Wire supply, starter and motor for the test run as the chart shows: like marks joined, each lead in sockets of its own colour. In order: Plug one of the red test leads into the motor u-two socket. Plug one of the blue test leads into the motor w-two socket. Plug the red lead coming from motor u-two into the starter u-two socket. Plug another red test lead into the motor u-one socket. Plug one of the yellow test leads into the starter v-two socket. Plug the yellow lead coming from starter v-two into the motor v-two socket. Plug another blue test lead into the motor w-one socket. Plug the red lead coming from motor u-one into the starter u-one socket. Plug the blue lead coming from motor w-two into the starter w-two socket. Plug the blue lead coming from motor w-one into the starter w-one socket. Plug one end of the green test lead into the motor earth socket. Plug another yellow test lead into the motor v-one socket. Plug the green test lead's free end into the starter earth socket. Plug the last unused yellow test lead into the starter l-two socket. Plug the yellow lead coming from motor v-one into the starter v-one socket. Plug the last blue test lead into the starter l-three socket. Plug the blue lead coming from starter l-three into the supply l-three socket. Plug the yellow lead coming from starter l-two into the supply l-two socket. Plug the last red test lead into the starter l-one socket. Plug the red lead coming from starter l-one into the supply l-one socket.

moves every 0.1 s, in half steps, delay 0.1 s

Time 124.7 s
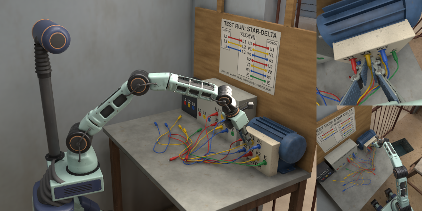C523 R596706629545586523546500411013e479632618

R504498504503500497500
R497500497501500499500
R496500499500500500500
R496500499
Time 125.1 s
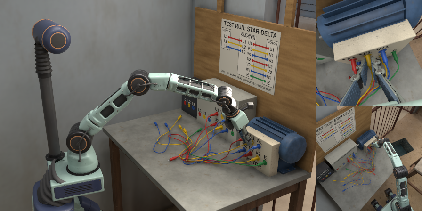C523 R596706629546586524546500411013e478631617

hold
hold
R499500499499500501516
R499496501
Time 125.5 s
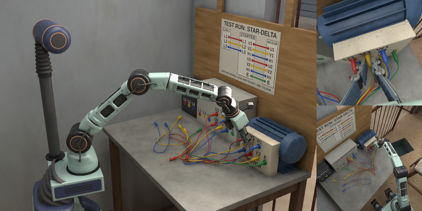C523 R596706629545586523546500411015e478632618

R492482500e492492509
R479466496
R459448505500496500500
R441440518500494500500
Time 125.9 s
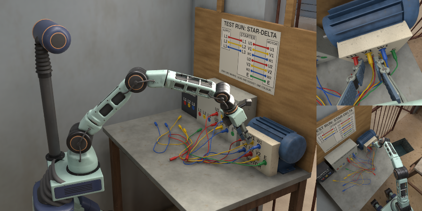C523 R591699629545586523547500412029e473627619

R428442536499492501500
R424452552500490503500
R426466565500488503500
R425476572500488503500
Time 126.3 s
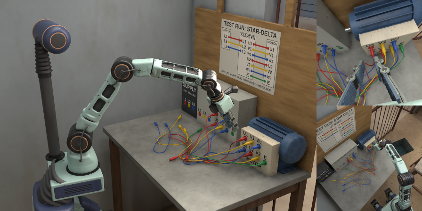C523 R578689638544586526552500414029e462618620

R429486579499490501500
R433492580499490501500
R435500587500490503500
R442508589500490503500
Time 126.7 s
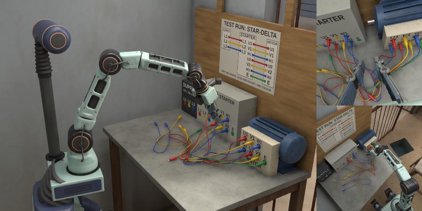C523 R561687657541586529559499419029e447611624

R446516593500490503500
R450520591499490501500
R456526594500490500500
R463534592500490500500
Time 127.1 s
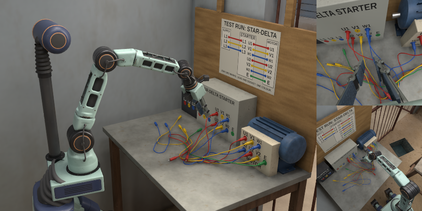C523 R551690675538587531564499423029e443609627

R470542594501490501500
R479546594501490501500
R486554592500490500500
R494558586500490500500
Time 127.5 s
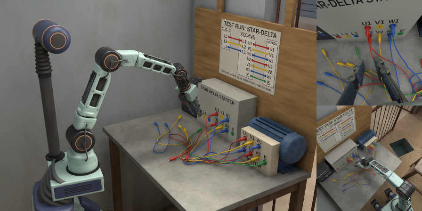C523 R546700695536587534569500428029e446611633

R504562582503490500500
R514566578503490500500
R519568566501492499500
R525562555501492499500
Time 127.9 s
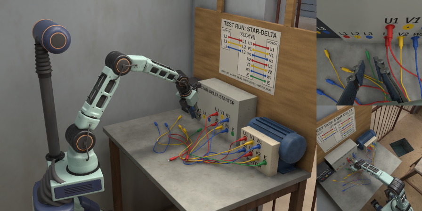C523 R547714713533587537575500433029e455618642

R523552539501494499500
R520538522501496499500
R510518510
hold
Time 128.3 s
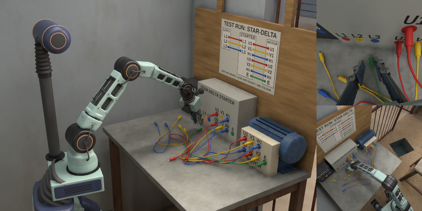C523 R552724721532587538577500436029e464627648

hold
hold
R501520499
R503540497
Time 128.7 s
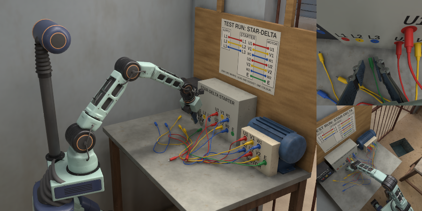C523 R552725721532587539577500436029e465627648

R501544499
R500532500
R500524500
R501518499
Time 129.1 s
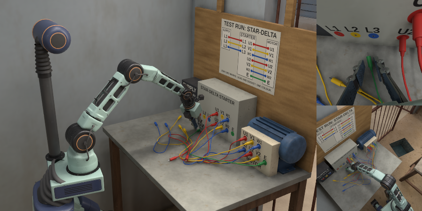C523 R552733721532587539577500436029e467630649

R501508499
R500502500
hold
R500502500499500501471
hold
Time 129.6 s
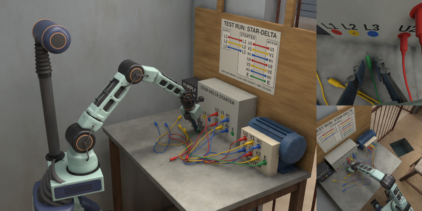C523 R552734720532587538577500436029e468631650

hold
hold
hold
hold
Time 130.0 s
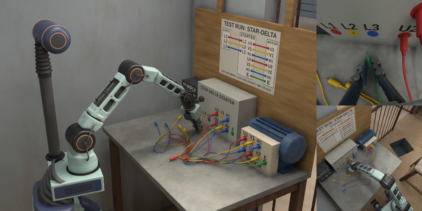C523 R552735720531587538577500436013e468631650

R500490500
R501470499
R503446494
R504426490500502500500
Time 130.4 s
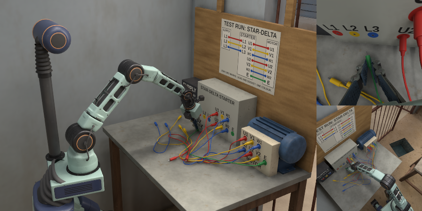C523 R552732720531587538577500436013e467630649

R508412486500504500500
R512408479500506500500
R517408469500508500500e473476488
R521412459500510500500
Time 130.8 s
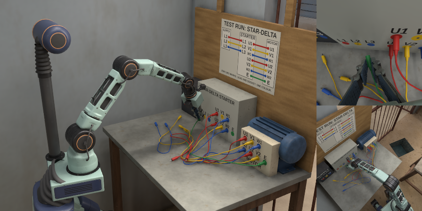C523 R554711716533587537575500434013e460623645

R526420450500510500500
R533434437499512501500
R539450426499514501500
R541474417500516500500
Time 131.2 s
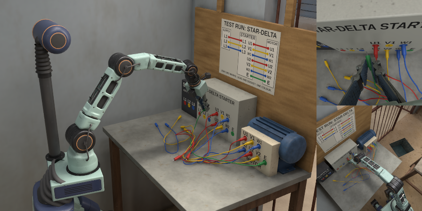C523 R560695704536587534569500427013e458620641

R544504415500518500500
R540532422500516500500
R537558433499516499500
R533574443499514499500
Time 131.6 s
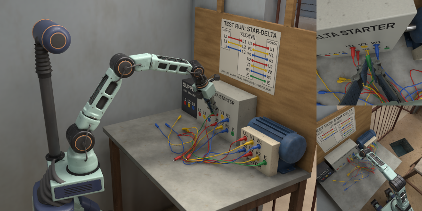C523 R568696688539587530560501420013e460620637

R526580456500512500500
R522582469501512499500
R517570483500510497500
R511554494499506499500
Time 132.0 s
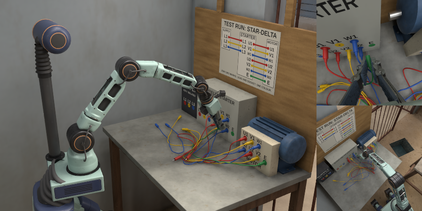C523 R575715677542587526551501414013e467624636

R508530500500504500500
R503514500
R500502500
hold
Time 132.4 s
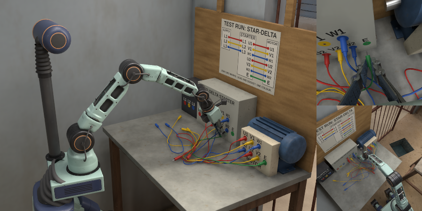C523 R576721677543587525549500413013e468626637

hold
hold
R518500504500502500500
R533500507499504501500
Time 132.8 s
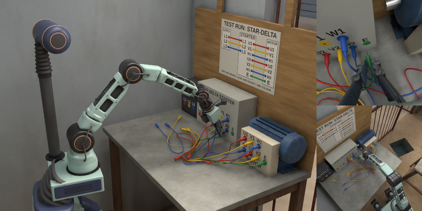C523 R576721677543587525549500413013e468626637

R530502509
R520500508
R516500507
R514500508
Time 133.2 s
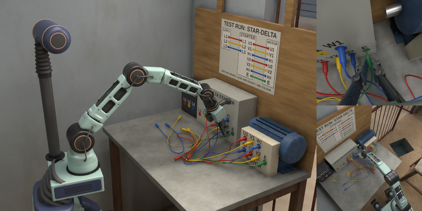C523 R582721679543587523548500412013e473631640

R516500510501500499500
R519498512501500496500
R520498514503500494500
R523496514
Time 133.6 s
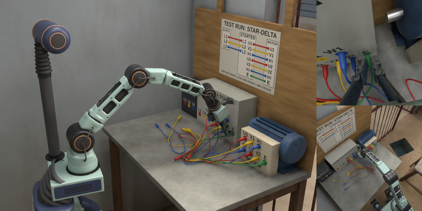C523 R584721680543587523548500412013e475633641

R523496514
R513496510
R504498504501500496500
R496500499501500499500
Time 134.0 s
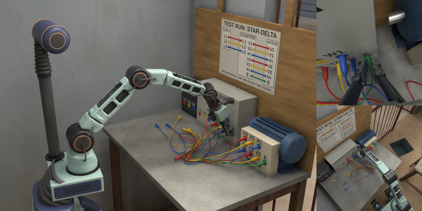C523 R585721681543587523548500412013e475634641

R494500497
hold
hold
hold
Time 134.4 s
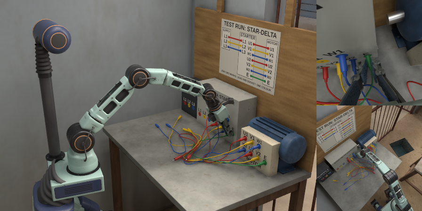C523 R585721681544587524548500412013e475633640

R499500499499500501516
R500498500
R493484499
R486464497500498500500
R477440500499490501500
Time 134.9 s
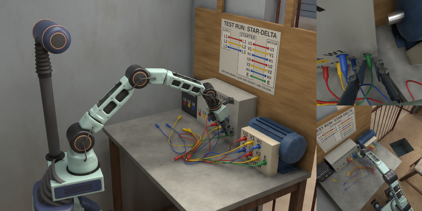C523 R585720680543587523548500412029e474633641

R473426507499478504500
R465418519496466507500
R457422527494456509500
R448430542493448507500
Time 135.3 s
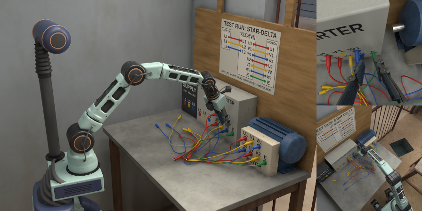C523 R577703683535589529564500423029e470627636

R444444546492444509500
R437460556492440506500
R434476559493438504500
R432492562497438503500
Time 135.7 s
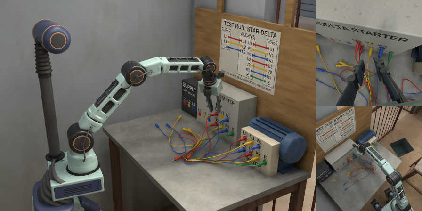C523 R567692692520592534587499451029e471628636

R433508563499436501500
R436524560501438501500
R440536559504440501500
R443552553507440501500
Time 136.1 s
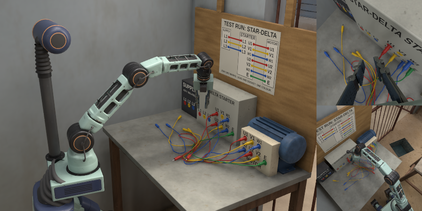C523 R552693705502593537600499496029e473631639

R450562546509444503500e523532519
R455572540510446504500
R461578537510446504500
R473576524510452504500
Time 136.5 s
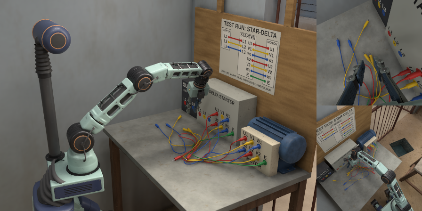C523 R541706716483591539592500539029e478638643

R480572517509458506500
R489558511507468504500
R494540506504478504500
R496520501
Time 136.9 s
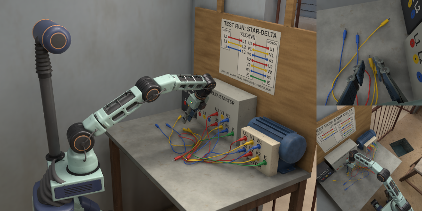C523 R536723721467587536574500568029e487654648

R500506500501498501500
hold
hold
R485512521494504494500
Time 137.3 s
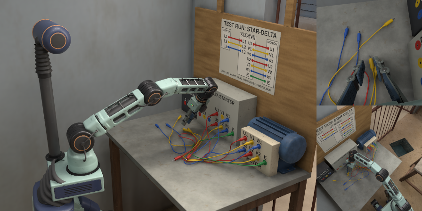C523 R536724721465586536572500570029e488655648

R474526539489506489500
R478540531
R494546509
R503534497499500499500
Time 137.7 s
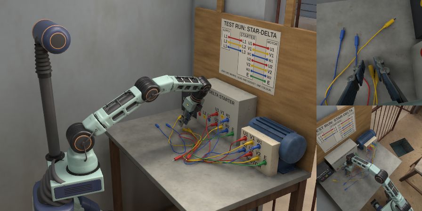C523 R532731726470590532573500568029e485653651

R501514499
R506504491
R514502483
R520500480
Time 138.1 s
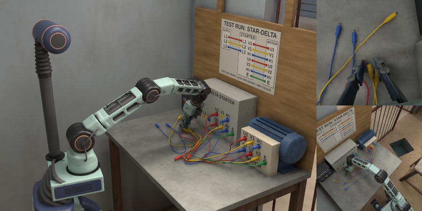C523 R533734725470590531573500568029e485653651

R520502480
R514506486
R507506493
R503504497
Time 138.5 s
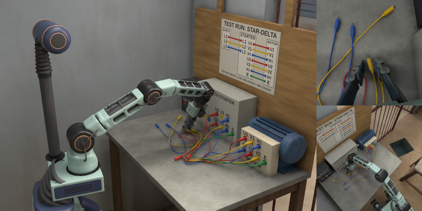C523 R537735721470590532573500568029e487655649

hold
R501502499500500500471
hold
hold
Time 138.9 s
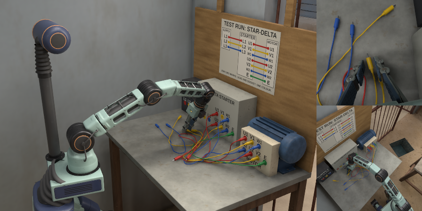C523 R537735721470590532573500568024e487655649

hold
hold
hold
hold
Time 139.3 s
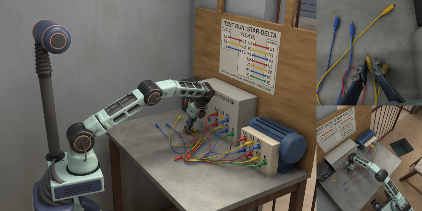C523 R537735721470590532573500568013e487655649

hold
R499482501
R500458503500502500500
R503434503499510499500
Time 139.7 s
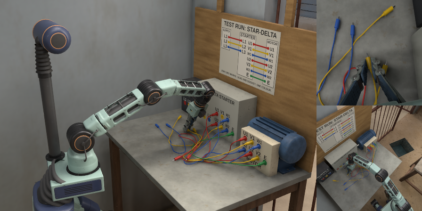C523 R537732721471590532573500568013e487655649

R506424506496522499500
R507432510493544496500
R510454513489562495500
R512474514489570495500
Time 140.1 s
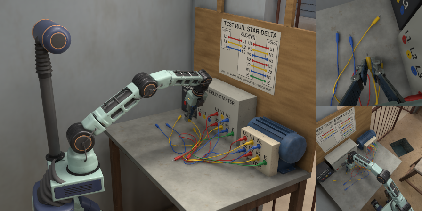C523 R539717723484593534591500542013e479642648

R514488517490572496500
R513498515493574499500
R514504514494572500500
R514508514499572501500
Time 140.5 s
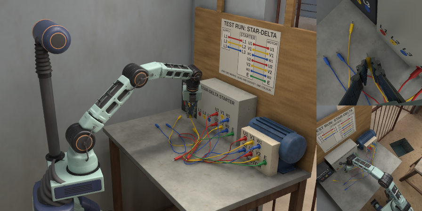C523 R542716726504595532599500488013e470634652

R513512515501572499500
R514512514504574496500
R516514515507574496500
R516514513508568494500
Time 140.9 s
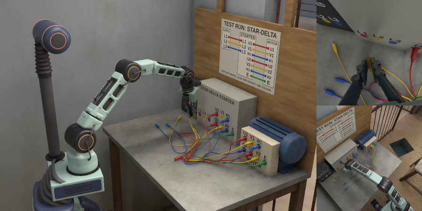C523 R545718729520594529582500443013e464631656

R516516513507562493500
R513512513506546491500
R511510508503532494500
R507506504501518496500
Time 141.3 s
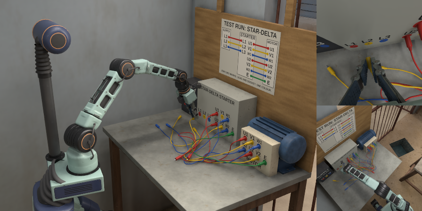C523 R548721731535591523553500416013e457631664

R503502503
R499500501500500500500
R500500500
R503500500
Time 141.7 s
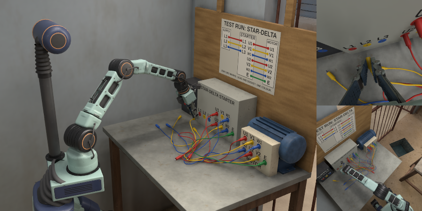C523 R549721732538590521549500413013e455632667

R516500501500502500500
R527498504501504499500
R527500507
R518498507
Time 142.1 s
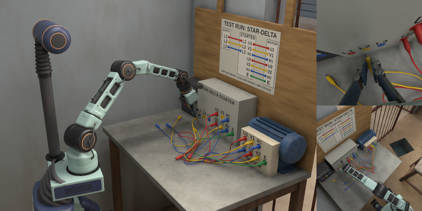C523 R552721732538590521548500412013e457634667

R514500508
R513500510
R516500510501500499500
R521498512501500496500
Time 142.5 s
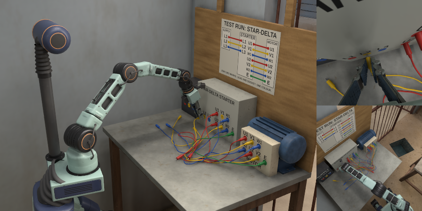C523 R555721734538590521548500412013e460637669

R521498512503500494500
R524496512
hold
hold
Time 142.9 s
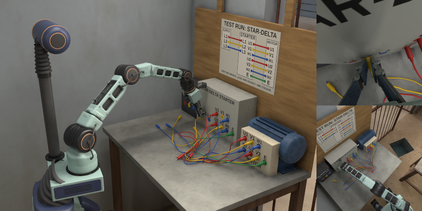C523 R557721735538590521548500412013e462640670

R507498504503502497500
R499500499501502499500
R497500497
R497500497
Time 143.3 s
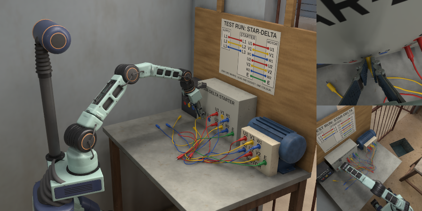C523 R557721735539590521547500412013e461639669

hold
hold
R499500499499500501510
R500500500499500501507
R496500499
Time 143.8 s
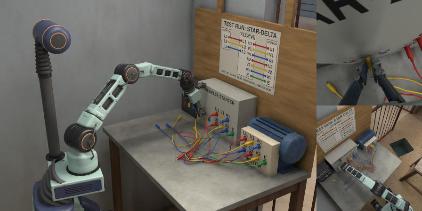C523 R557721735539590521547500412015e461639669

R493502496
R493500496
hold
hold
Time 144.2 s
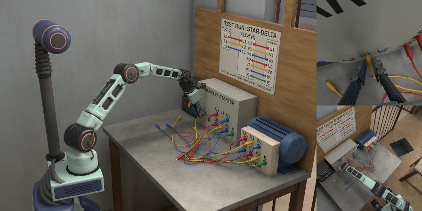C523 R556721734539590521547500412020e460638669

hold
R500500500500500500481
hold
hold
hold
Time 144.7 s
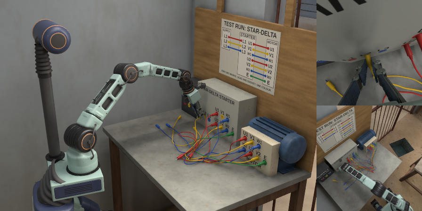C523 R556721734539590521547500412013e460638669

hold
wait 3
R501498501
R506498503
R511496505
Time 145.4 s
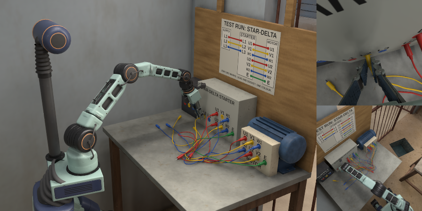C523 R556721734538590520547500412013e461639669

R519496510
hold
hold
R506498503
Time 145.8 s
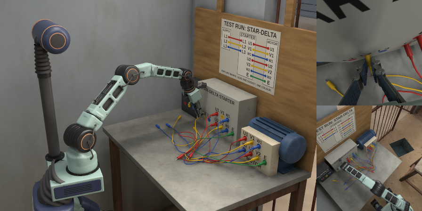C523 R556721734536591519548500412013e462640670

R499500499501500499500
R497500497
R497500497
hold
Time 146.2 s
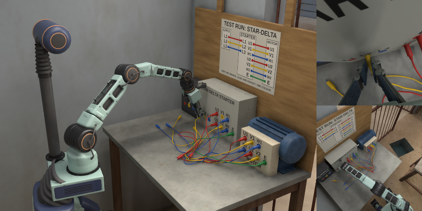C523 R556721734537591520548500412013e461639669

hold
R499500499500502500517
R499498499
R493484496499500501500
